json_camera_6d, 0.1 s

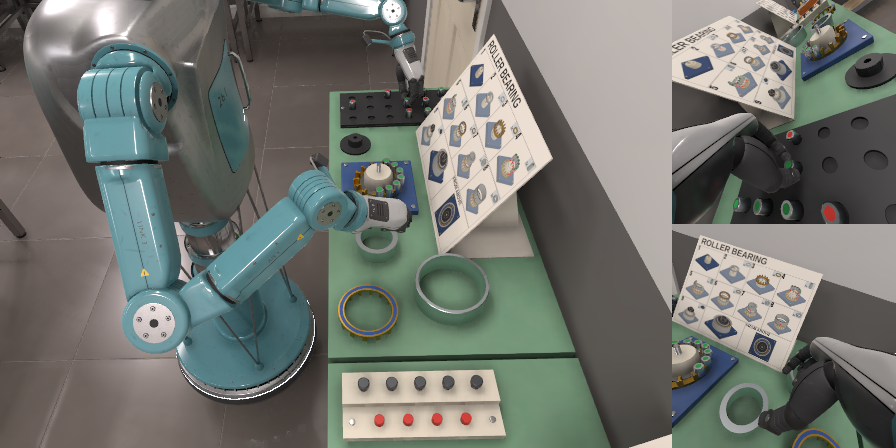R 84 3 880, 3 28 96, 100 -3 -3, 42, tips 15 7 124, 15 86 125, 7 44 74. L 196 -341 1302, 4 66 75, -51 -63 58, 4, tips 15 -32 125, 16 -59 125, 6 -43 73. Base. Camera 1637, -4 -66 -75
{"right": {"position": [0.084, 0.003, 0.880], "rotation": [-0.023, -0.958, 0.286, 0.999, -0.032, -0.026], "gripper": 0.042, "thumb": [0.015, 0.007, 0.124], "index": [0.015, 0.086, 0.125], "middle": [0.007, 0.044, 0.074]}, "left": {"position": [0.196, -0.341, 1.302], "rotation": [-0.860, 0.403, -0.314, -0.509, -0.632, 0.585], "gripper": 0.004, "thumb": [0.015, -0.032, 0.125], "index": [0.016, -0.059, 0.125], "middle": [0.006, -0.043, 0.073]}, "base": [0.000, 0.000, 0.000]}

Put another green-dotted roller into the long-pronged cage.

{"right": {"position": [0.084, 0.003, 0.880], "rotation": [-0.023, -0.958, 0.286, 0.999, -0.032, -0.026], "gripper": 0.042, "thumb": [0.015, 0.007, 0.124], "index": [0.015, 0.086, 0.125], "middle": [0.007, 0.044, 0.074]}, "left": {"position": [0.195, -0.345, 1.297], "rotation": [-0.860, 0.402, -0.314, -0.509, -0.631, 0.585], "gripper": 0.000, "thumb": [0.018, -0.058, 0.114], "index": [0.020, -0.034, 0.114], "middle": [0.006, -0.043, 0.070]}, "base": [0.000, 0.000, 0.000]}
